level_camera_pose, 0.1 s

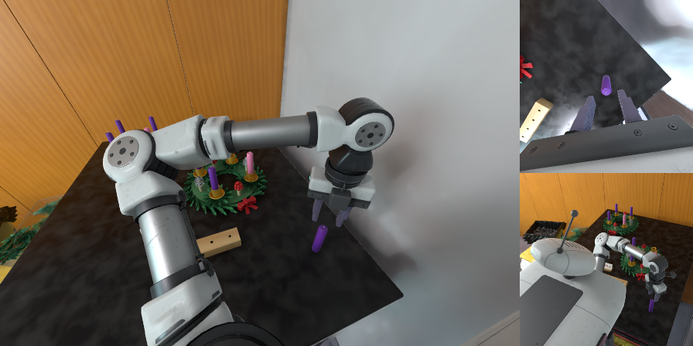R 155 332 258, 1 100 0, 95 0 -30, 41. Base. Head -18 38. Camera 471, 0 62 79, 100 0 0
R539583314501600500595500470041 B500500500 E500500

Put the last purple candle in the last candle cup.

R539584314
